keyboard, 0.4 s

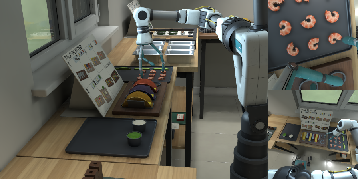R 48 558 1705, 8 99 -10, 58 -13 -80, 125, tips 0 53 154, 68 39 200, -66 38 200. Camera 614, -2 36 93, 100 4 0

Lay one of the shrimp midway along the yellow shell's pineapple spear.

> d2 f11 w11 q3 x1
